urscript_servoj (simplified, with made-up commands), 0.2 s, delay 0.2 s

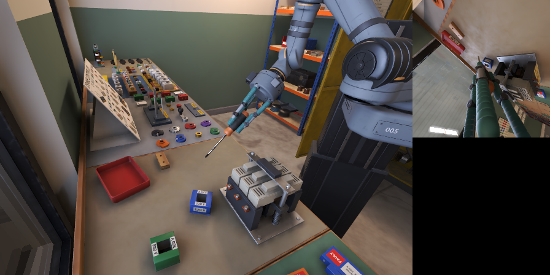R joints 47 90 43 132 54 60 -99, 157 -417 1022, 66 -39 -65, -55 34 -76, 31. Torso joints 879. Base. Camera 739 -276 1345, -78 -32 -54, -41 91 4
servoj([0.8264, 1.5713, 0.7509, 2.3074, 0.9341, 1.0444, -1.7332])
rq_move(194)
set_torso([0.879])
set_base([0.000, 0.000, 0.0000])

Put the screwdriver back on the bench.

servoj([1.1057, 1.3977, 1.0903, 2.1613, 0.8870, 1.2400, -1.2954])
rq_move(216)
set_base([0.000, 0.000, 0.0001])
